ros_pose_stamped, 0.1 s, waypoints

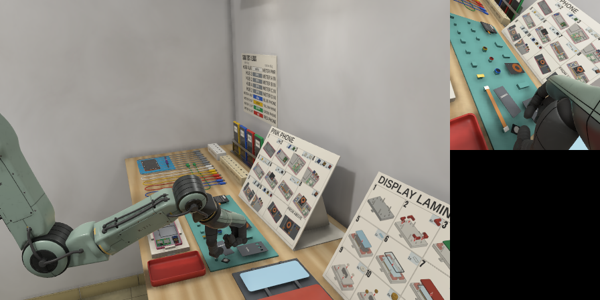R 579 165 35, 2 2 -100, 65 76 3, 6, tips 22 38 128, 24 74 130, 8 53 89, -13 48 80. Camera 619 -724 603, -3 96 -29, 100 1 -5
pose: {position: {x: 0.5788, y: 0.1650, z: 0.0352}, orientation: {x: 0.344, y: 0.939, z: 0.012, w: 0.005}}
gripper: {position: 0.0061}
thumb: {thumb_x: 0.0223, thumb_y: 0.0382, thumb_z: 0.1284}
index: {index_x: 0.0241, index_y: 0.0743, index_z: 0.1302}
middle: {middle_x: 0.0077, middle_y: 0.0526, middle_z: 0.0894}
ring: {ring_x: -0.0132, ring_y: 0.0485, ring_z: 0.0798}

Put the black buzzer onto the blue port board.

pose: {position: {x: 0.5823, y: 0.1647, z: 0.0205}, orientation: {x: 0.300, y: 0.954, z: 0.012, w: 0.004}}
gripper: {position: 0.0071}
thumb: {thumb_x: 0.0222, thumb_y: 0.0384, thumb_z: 0.1284}
index: {index_x: 0.0241, index_y: 0.0743, index_z: 0.1301}
middle: {middle_x: 0.0077, middle_y: 0.0524, middle_z: 0.0892}
ring: {ring_x: -0.0134, ring_y: 0.0485, ring_z: 0.0793}
